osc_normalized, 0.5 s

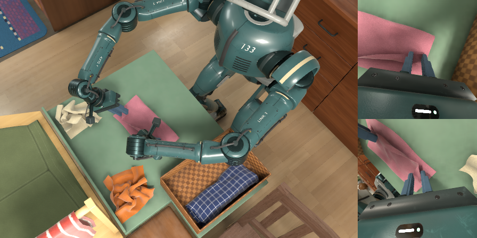R 517 -119 23, -46 37 -80, 63 -49 -59, 19. L 474 69 18, -50 -8 -86, -18 98 1, 22. Base. Camera 734 437 1212, -28 -31 -91, -79 61 4

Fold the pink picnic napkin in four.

[0.008, -0.008, 0.017, -0.009, 0.003, 0.000, 0.61, 0.005, 0.001, 0.003, 0.000, 0.000, 0.000, 0.53, 0.000, 0.000, 0.000]
